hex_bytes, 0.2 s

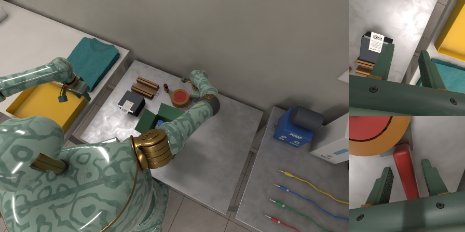R 107 1130 627, 0 100 0, 22 0 98, 46. L -438 842 473, 1 100 -1, -94 1 35, 39. Base. Camera 1887, -2 91 41, 100 2 0

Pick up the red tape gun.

7F97F88CA80080080095C800800800800800800A43800800800
